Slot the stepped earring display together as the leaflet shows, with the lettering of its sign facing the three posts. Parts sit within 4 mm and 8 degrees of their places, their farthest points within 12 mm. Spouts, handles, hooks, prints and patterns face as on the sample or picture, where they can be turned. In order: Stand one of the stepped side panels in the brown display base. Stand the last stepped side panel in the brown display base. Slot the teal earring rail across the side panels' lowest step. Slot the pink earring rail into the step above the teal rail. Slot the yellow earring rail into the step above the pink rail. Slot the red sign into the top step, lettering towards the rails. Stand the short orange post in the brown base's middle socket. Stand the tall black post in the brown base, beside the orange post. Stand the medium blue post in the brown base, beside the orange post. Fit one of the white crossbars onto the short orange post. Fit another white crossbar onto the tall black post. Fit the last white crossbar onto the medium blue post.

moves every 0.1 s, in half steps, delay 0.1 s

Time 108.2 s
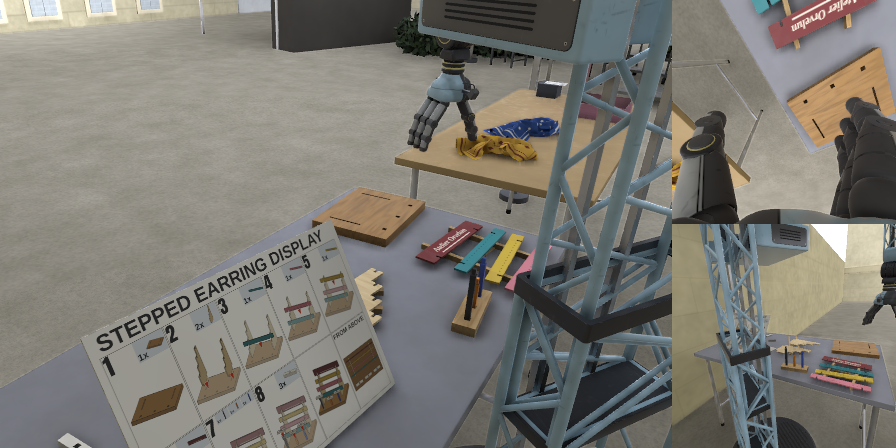C526 R579604608500600501409500458152t500408676i530590678m500590678r470590678e596427570

hold
Ri500503499r500503499
Ri500513494r500513494
Ri500521490r500521490
Ri500528482r500528482
Ri500521485r500521485
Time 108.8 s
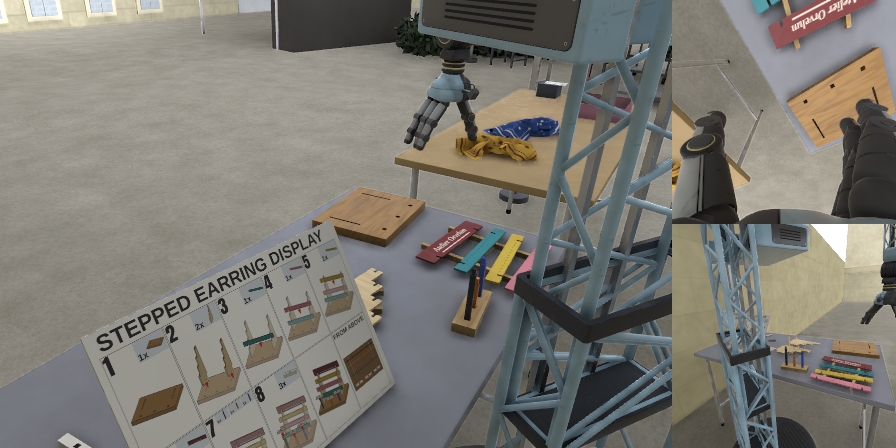C526 R579604608500600501409500458152t500408676i530611668m500590678r470611668e596427570

Ri500512490r500512490
hold
Ri500508494r500508494
Ri500507494r500507494
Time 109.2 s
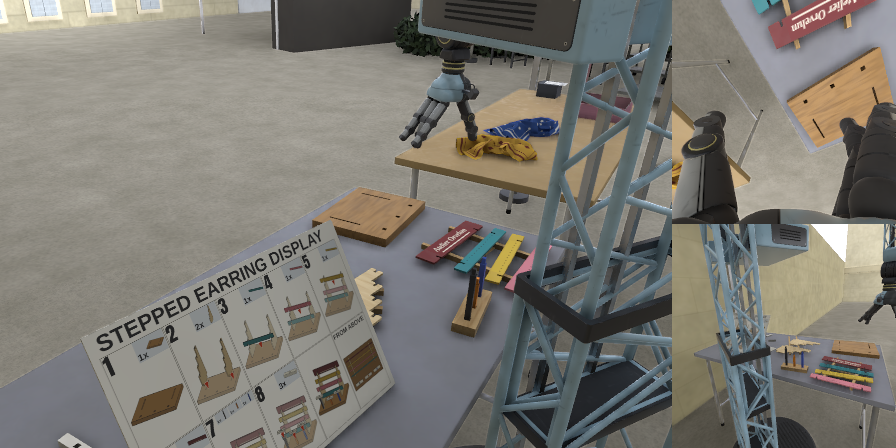C526 R579604608500600501409500458152t500407676i530619662m500590678r470619662e596427570

R490498490i500505496r500505496
R474496474500502500500i500503497r500503497
R452492454500504500500
R432488436500506500500i500502498r500502498
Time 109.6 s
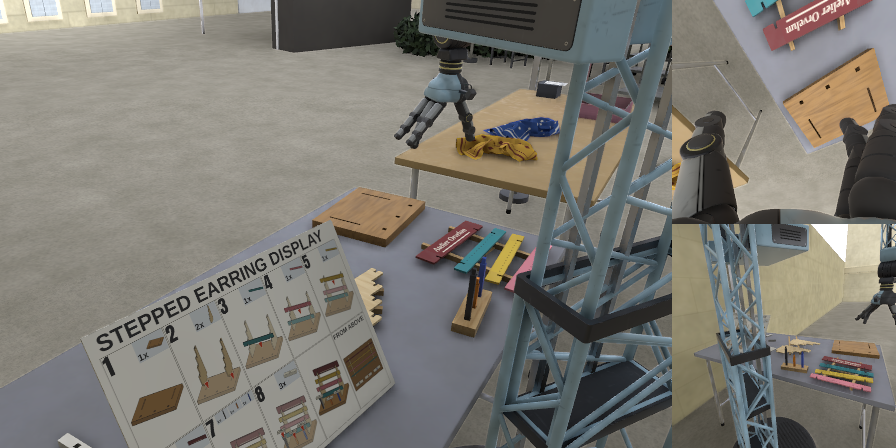C526 R573603602499600501409500459152t500407676i530622659m500590678r470622659e590425569

R419488425500506498500
R413486419500506498500i500504496r500504496
R413486415500506500500
R413486413498508500500
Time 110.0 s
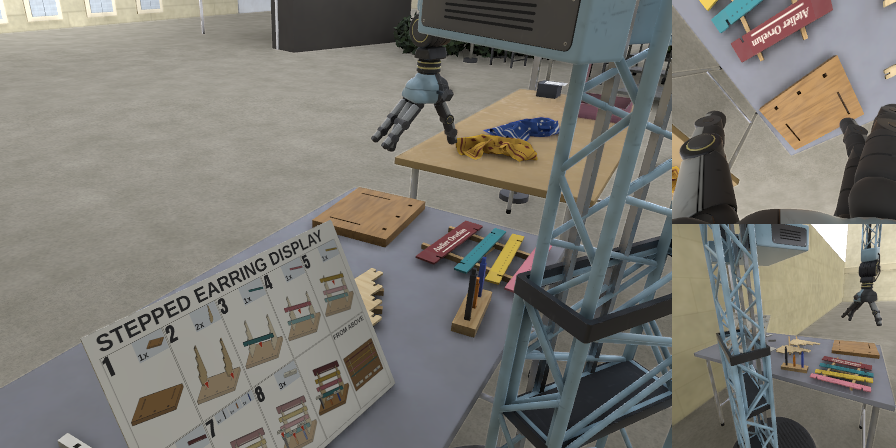C526 R555600585500600501407500464152t500407676i530622659m500590678r470622659e568419562

R415488413498508500500
R415488413500506500500i500503497r500503497
R417488411500506500500
R421486407500506498500i500503497r500503497
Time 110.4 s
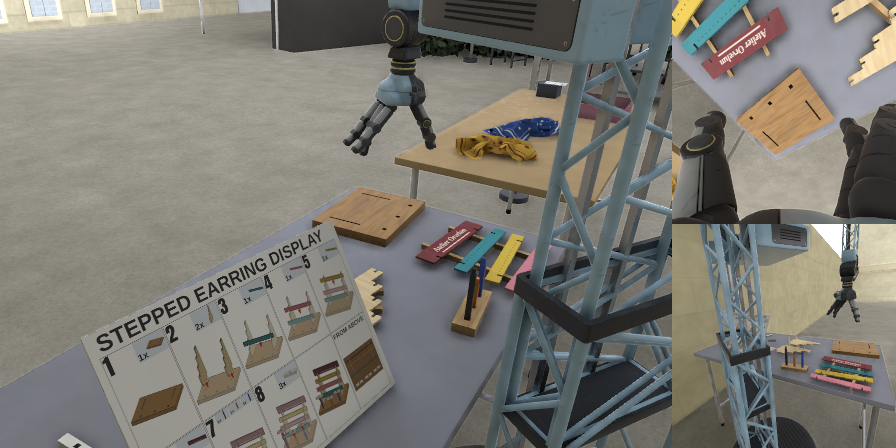C526 R537597566500600501405500469152t500407676i530621660m500590678r470621660e546414551

R425488405498506500500
R425488405498506500500
R429488404500506500500i500503497r500503497
R431488400500506500500
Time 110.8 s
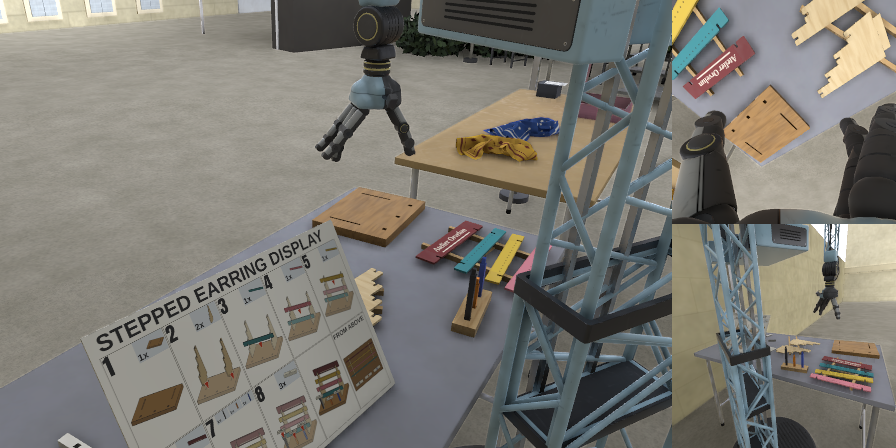C526 R521595545500600501403500474152t500407676i530621661m500590678r470621661e527411536

R433488396
R437488396498504500500i500503497r500503497
R441488394500506500500
R447490392500506500500i500503497r500503497
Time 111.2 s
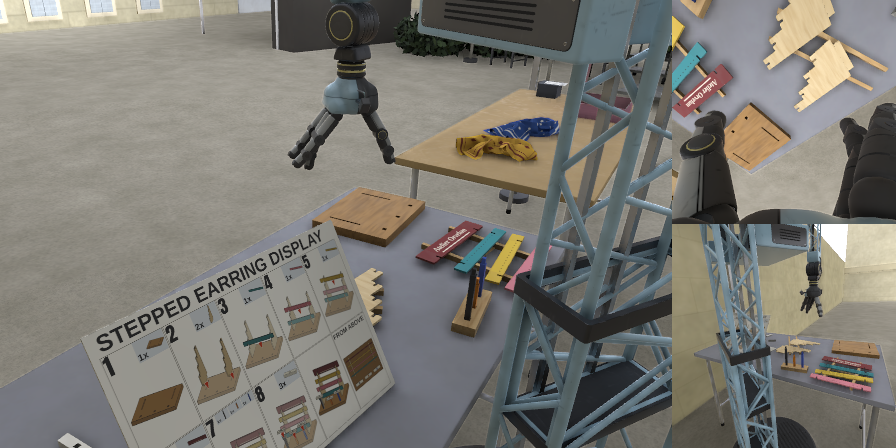C526 R507592522500600501402500478152t500407676i530619662m500590678r470619662e511408517

R449490388500506500500i500503497r500503497
R455488388498506500500i500503497r500503497
R459488386498506500500i500507494r500507494
R461488386500506500500
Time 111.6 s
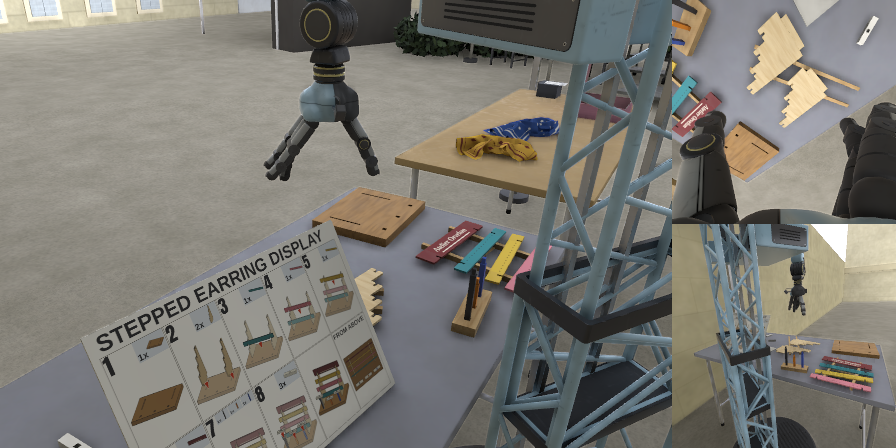C526 R497590498500600500401500483152t500407676i530618663m500590678r470618663e501406496

R465488382500504500500i500507494r500507494
R471488380500504500500
R477490382500506500500
R479490382500506500500
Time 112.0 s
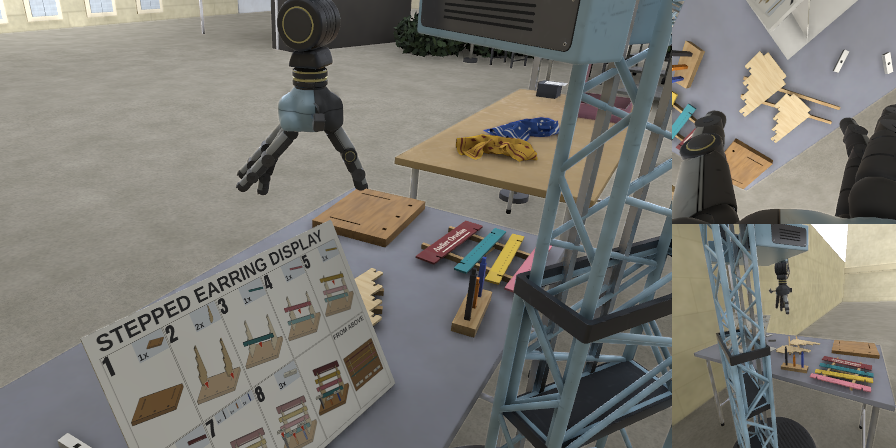C526 R490588472500600501401500487152t500407676i530624657m500590678r470624657e495403471

R481488380498506500500
R485488378498506500500
R489488382500506500500
R493488384500504500500
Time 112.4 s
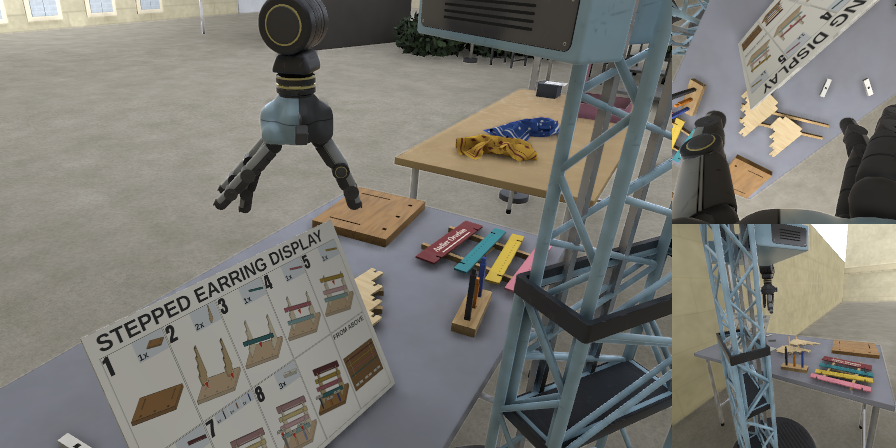C526 R487585446500600500400500492152t500407676i530625657m500590678r470625657e495401447

R495488384500504500500
R497488386500506500500
R499488384500506500500
R501488384500506500500
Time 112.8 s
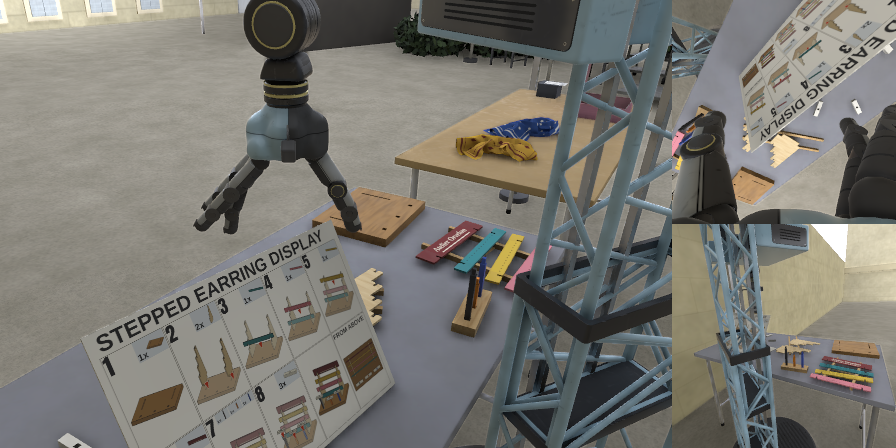C526 R486583421500600501400500497152t500407676i530625657m500590678r470625657e501399422

R501488388500506502500e539494412
R501488392498506502500e541496420
R501492404498504500500e539500424
R501498426500504500500e530504442
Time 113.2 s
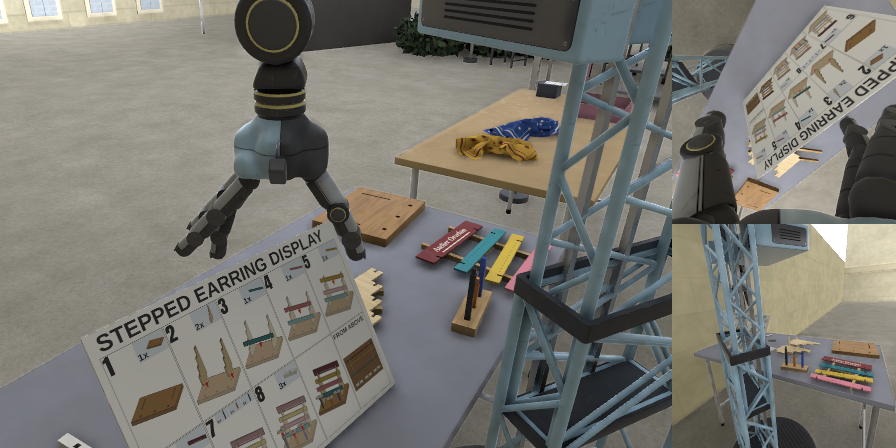C526 R486580398500600500400500501152t500407676i530625657m500590678r470625657e511399403

R502502454e516506466
R500500482e506502488
hold
hold
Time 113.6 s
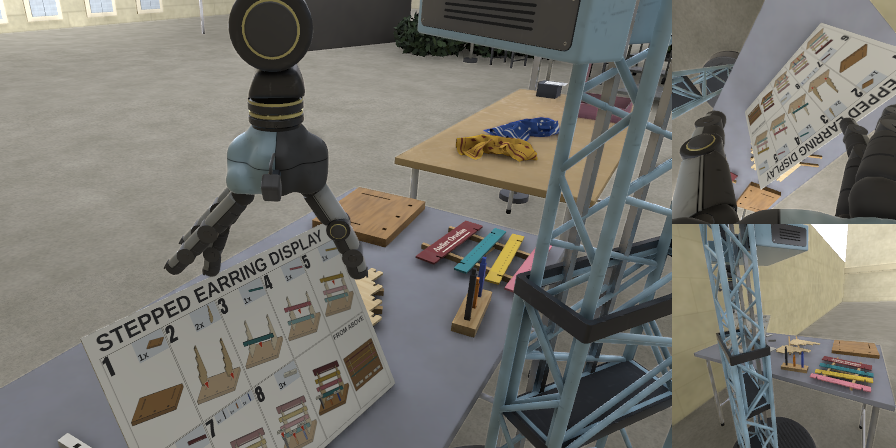C526 R486580391500600500400500502152t500407676i530625657m500590678r470625657e513399398

hold
hold
R500498526500502500500t500503500m500498500
R500498554498506500500t500506500m500494500
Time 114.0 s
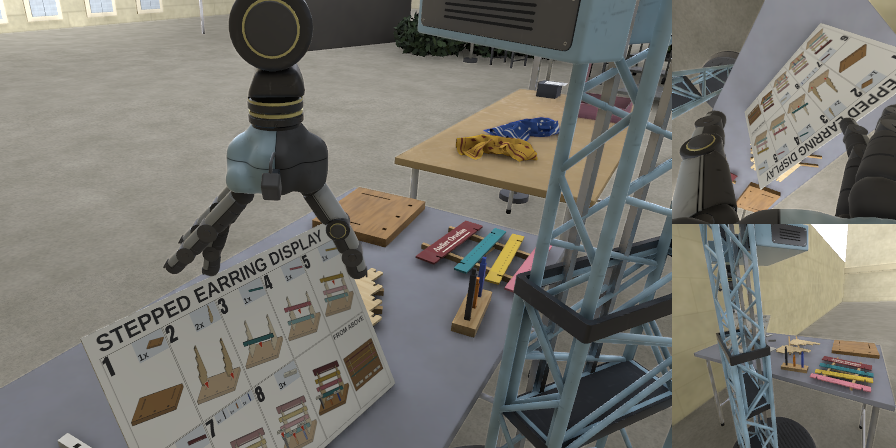C526 R486580393500600500400500503152t500408676i530625657m500590678r470625657e512399400

R501498584498510500500t500509500m500491500
R499500604498512502500t500510500m500490500
R501502610498512502500t500510499m500490499
R501504608498512500500t500509499m500489499
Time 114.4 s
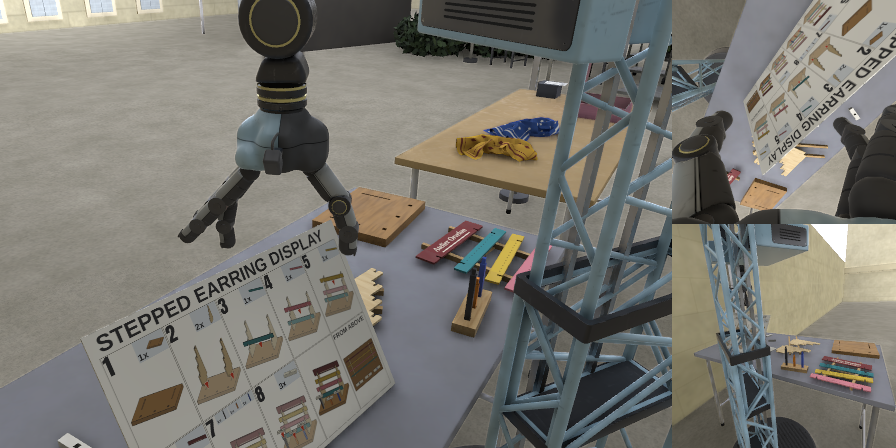C526 R486580414499600499401499511135t500419676i530625657m500578679r470625657e504397419

R501506606498512500500t500507500m500489500
R501506606498512500500t500506500m500489500
R501506606498512500500t500506500m500489500
R501508608498512500500t500507500m500489500
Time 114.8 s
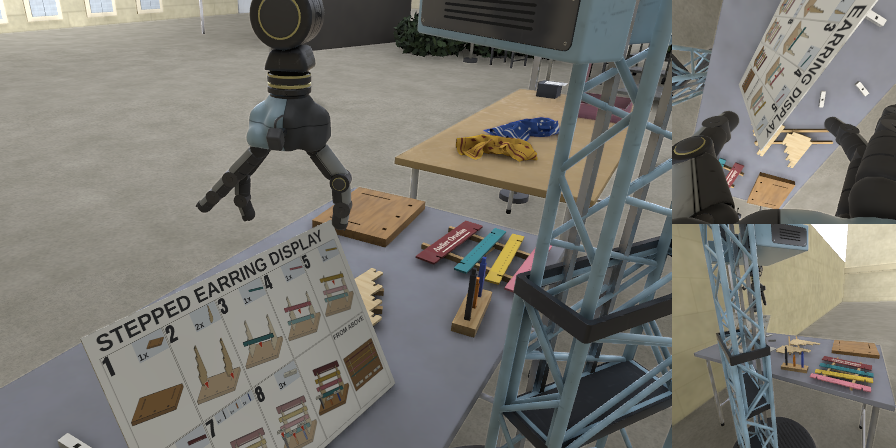C526 R486582437498600498402499520114t500427676i530625657m500564678r470625657e498398443

R501512606498512502500t500508500m500489500
R499522608500512502500t500508499m500495500
R499532612500512500500t500509500m500495500e487530604
R499546610498514500500t500509500m500495500e485546610
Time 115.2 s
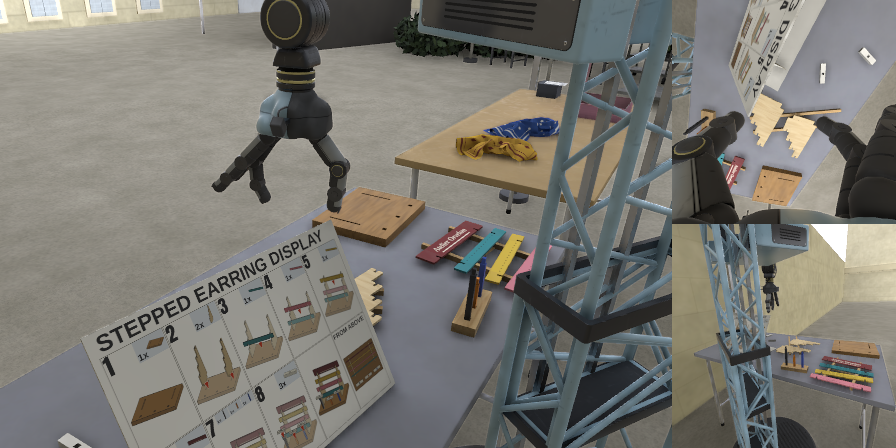C526 R486586460498600497404499528097t500435676i530625657m500556678r470625657e495403467

R501560608498514502500t500509500
R501572604498512502500t500509500
R501578600498510500500t500503500i500499501m500490499r500499501
R501582598500510502500t500497500i500500499m500499500r500500499
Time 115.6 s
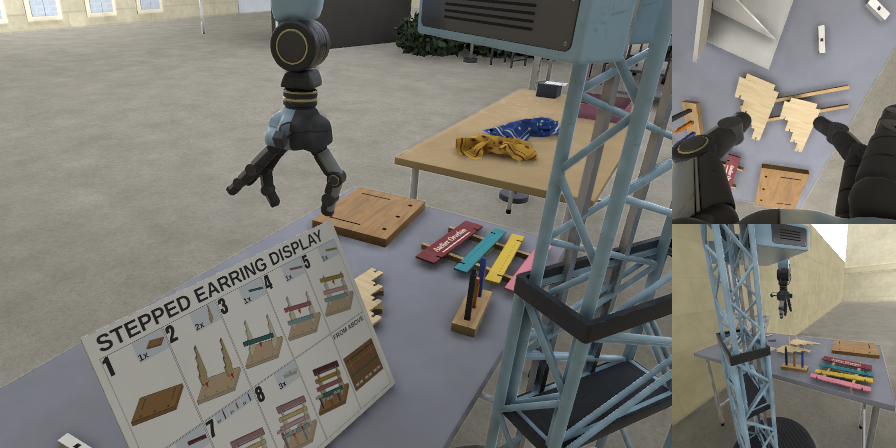C526 R485601483497600495407499537083t500444676i530625657m500550678r470625657e492417492

R501584596500512502500t500499500m500501500
R501584594498512502500t500503500i500501499r500501499
R501582594498510502500i500505496r500505496
R501582596500510502500t500504500i500505496r500505496
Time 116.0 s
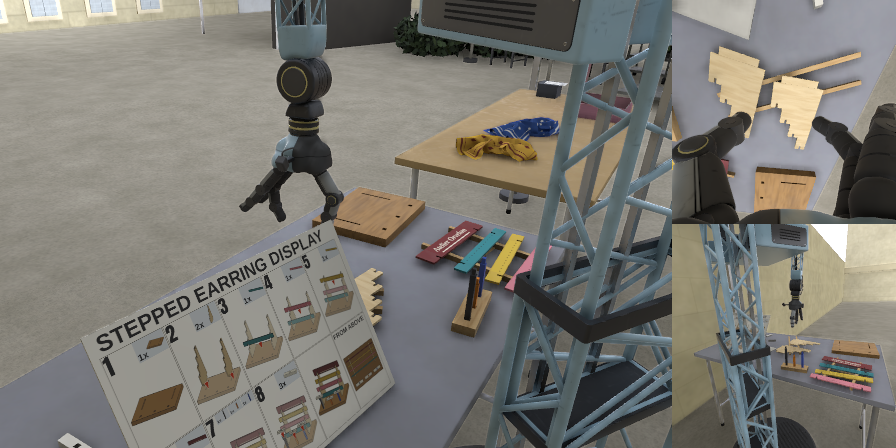C526 R485620504496600494410499544083t500444676i530622659m500550678r470622660e494436514

R499584594500510502500i500503497r500503497
R499582588500510502500
R501576584500510502500
R502564568500508502500i500503497r500503497
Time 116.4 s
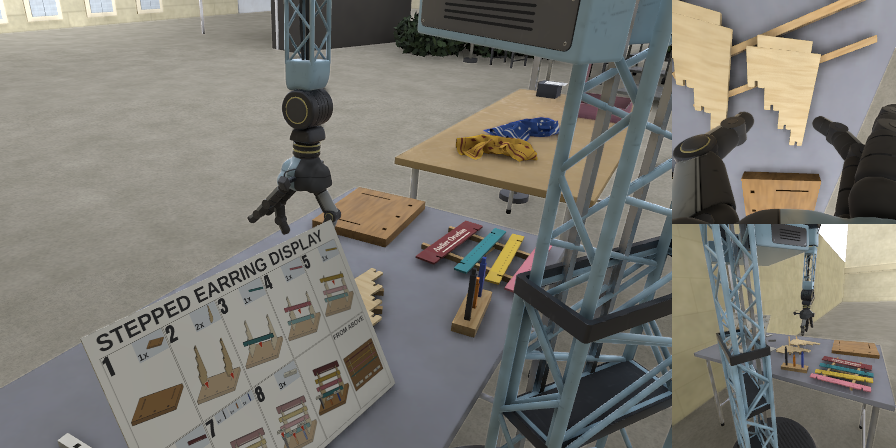C526 R485638524496600494414499551081t500446676i530622659m500551678r470622659e500454530

R500552544500506502500
R500532520
R500512506
hold
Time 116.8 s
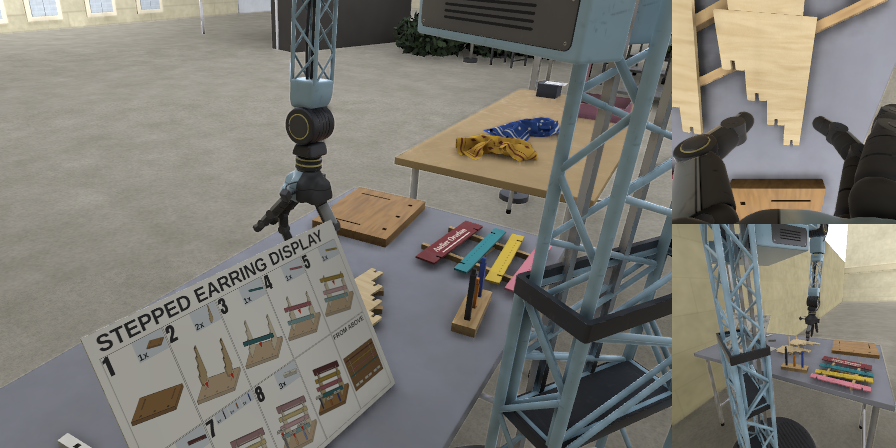C526 R485645530495600494415499553081t500446676i530623659m500551678r470623659e502462535

hold
Ri500503497
Rr500503497
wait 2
R498518498
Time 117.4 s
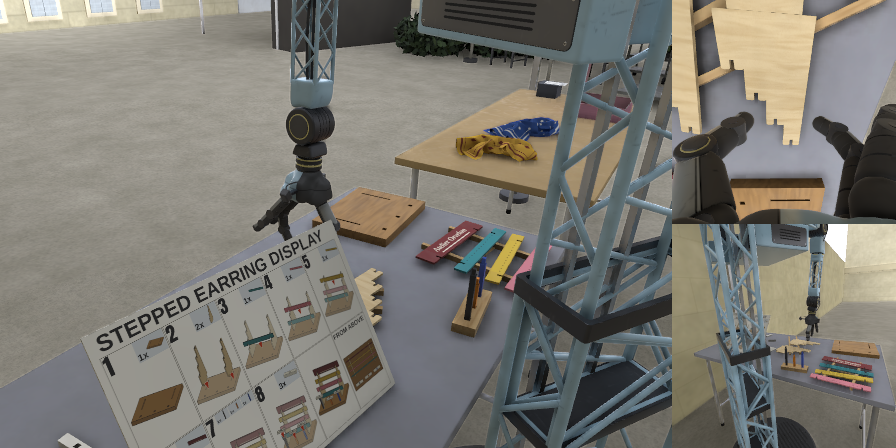C526 R485645530495600494415499553081t500446676i530622659m500551678r470622659e502462535

R496536498
R496546498
R496544500502502500500t500501500i500502498m500498500r500502498
R500536498t500505500m500495500
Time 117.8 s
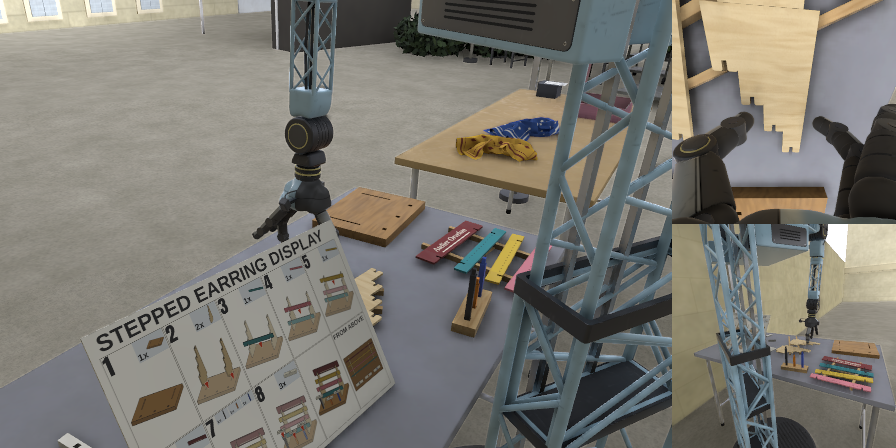C526 R484653530495600494415499553081t500446676i530622659m500551678r470622659e501471534

R500526498500500500500
R500514500t500505500i500503497m500495500r500503497
R500504500t500505500m500495500
Rt500505500
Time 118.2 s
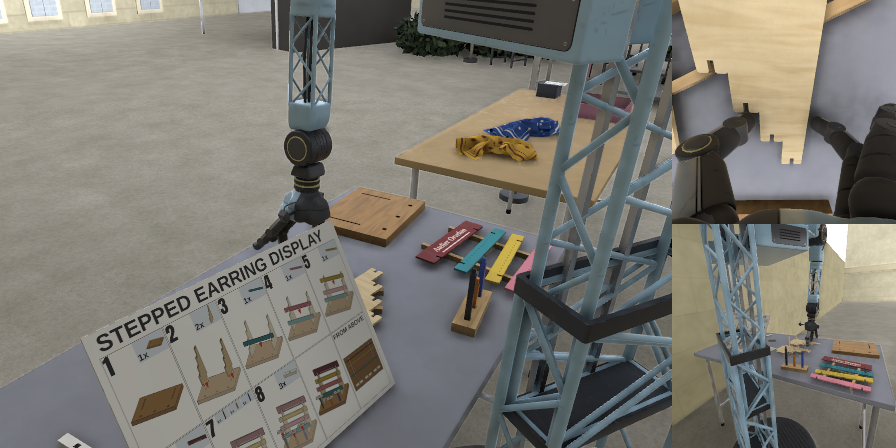C526 R484657530495600494415499553073t500450676i530621660m500546678r470621660e501474534

Rt500505500
Rt500501499m500499500
Rt500509499i500502498m500487499r500502498
Rt500517497i500499501m500474495r500499501
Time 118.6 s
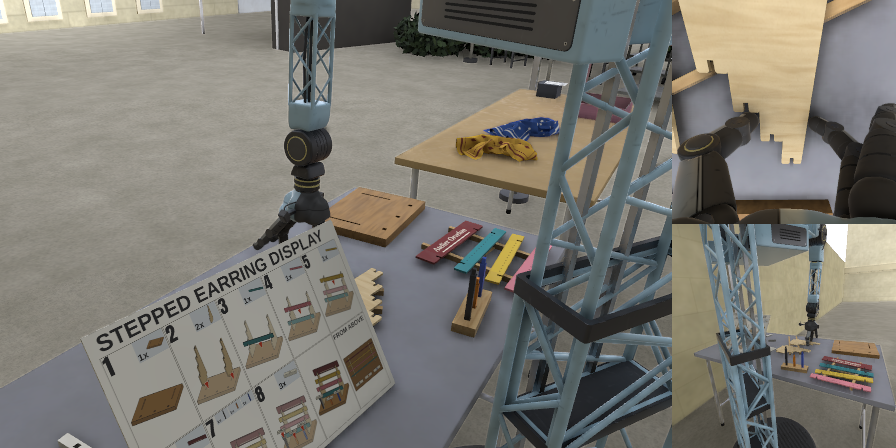C526 R484657530495600494415499553067t500453676i530620661m500543678r470620661e501474534

Rt500523495i500495504m500465491r500495504
R500502498t500516497i500489508m500477495r500489508
R496500490502500500500t500511498m500485497
R490496482504500498500t500506500i500492506m500493500r500492506
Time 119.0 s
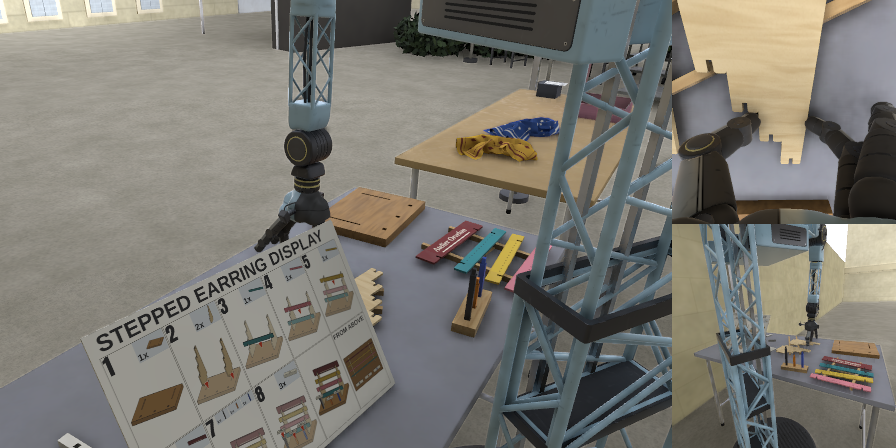C526 R484657529495600495416499553061t500456675i530611668m500540677r470611668e500474533

R484496476504500498500t500504500i500493505m500495500r500493505
R482496476506500498500t500503500i500498501m500496500r500498501
R484496478506500498500i500505496m500496499r500505496
R484494476504500498500t500502500i500509493r500509493
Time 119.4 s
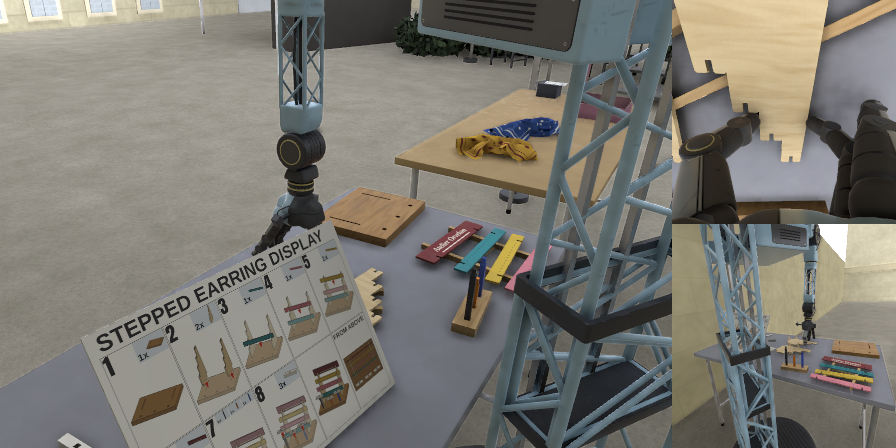C526 R480656524496600498416498554063t500455676i530605672m500541678r470605672e493473523

R484494478504500498500i500513491m500497499r500513491
R486496480504500498500t500501500i500509493m500498500r500509493
Rt500501500i500500501m500499500r500500501
R498500494502500500500t500500499i500493505m500500501r500493505
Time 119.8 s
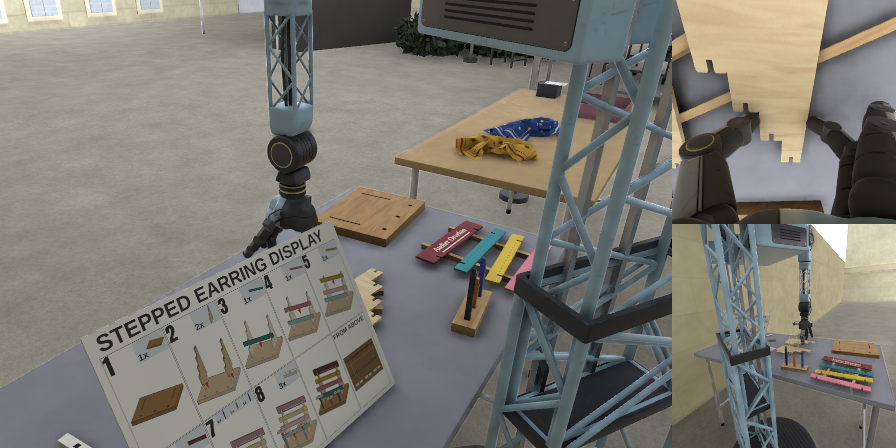C526 R477656520497600501416497554064t500455676i530611668m500542678r470611668e488472516

Rt500499500m500501500
hold
Rt500499500m500501500
Rt500497500i500502498m500503500r500502498
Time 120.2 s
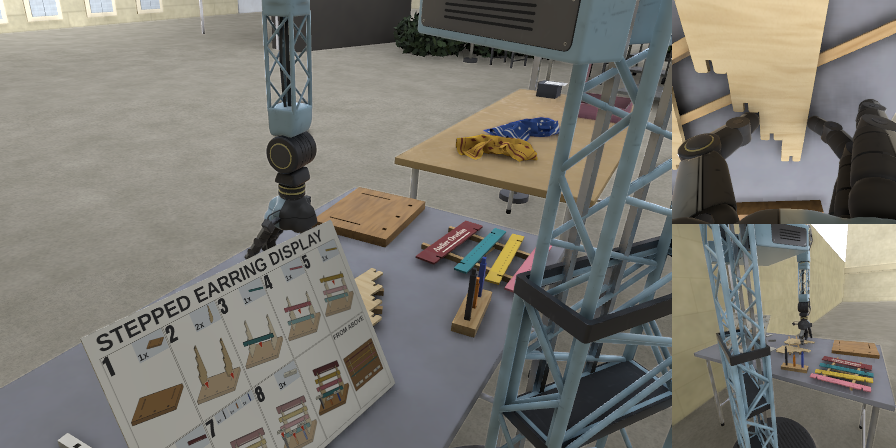C526 R477656520497600501416497554066t500454676i530605672m500543678r470605672e487472515

Rt500494500i500508495m500506500r500508495
Rt500495500
Ri500515489r500515489
Ri500511492r500511492
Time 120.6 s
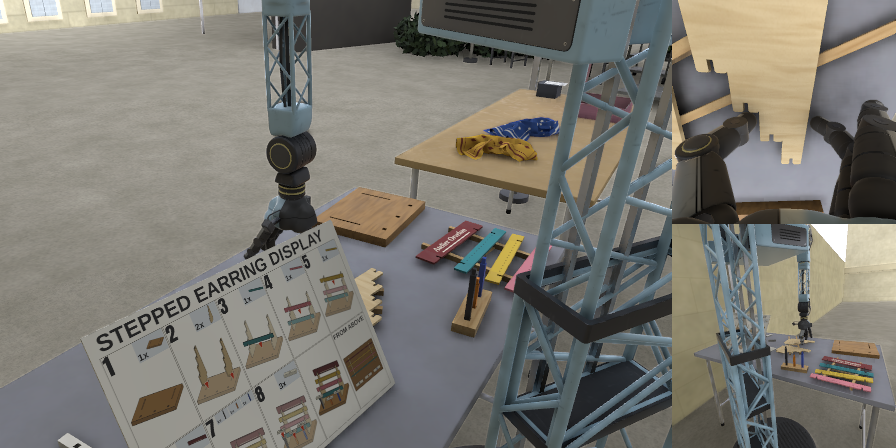C526 R477656520497600501416497554076t500449676i530610669m500548678r470610669e487472515

hold
Ri500505496r500505496
Ri500505496r500505496
R500502500i500505496r500505496
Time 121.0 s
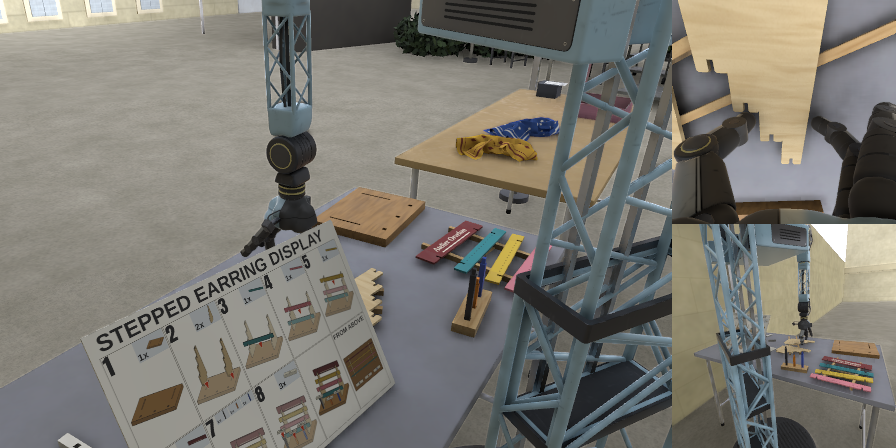C526 R477656520497600501416497554077t500449676i530618663m500549678r470618663e487472515

hold
R502502500i500505496r500505496
Ri500504496r500504496
hold
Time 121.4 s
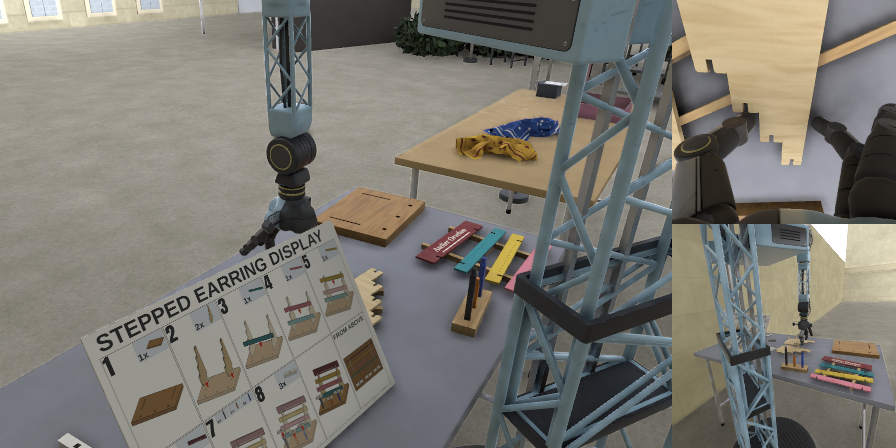C526 R477656520497600501416497554077t500449676i530623659m500549678r470623659e487472515

R500500500
hold
hold
R500502500t500504500m500497500
Rt500505500m500495500
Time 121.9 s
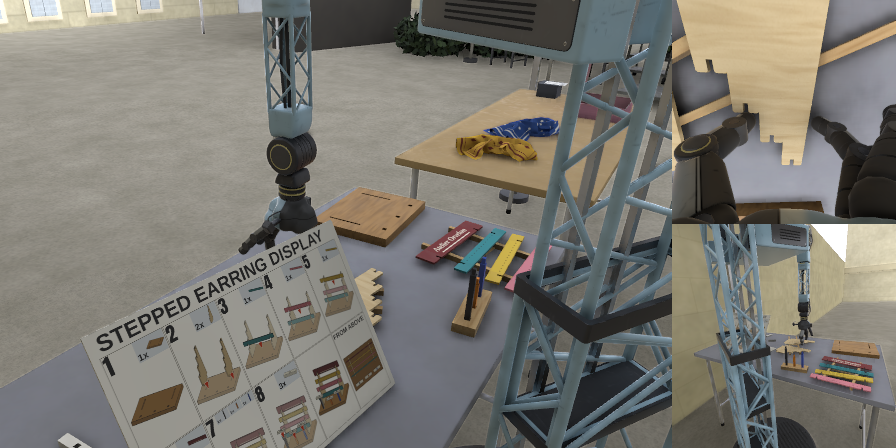C526 R477656520497600501416497554076t500449676i530624657m500548678r470624657e487473515

R500502500500500502500t500505500
Rt500501500m500499500
Rt500506500i500498502m500491499r500498502
Rt500501500i500501500m500498500r500501500
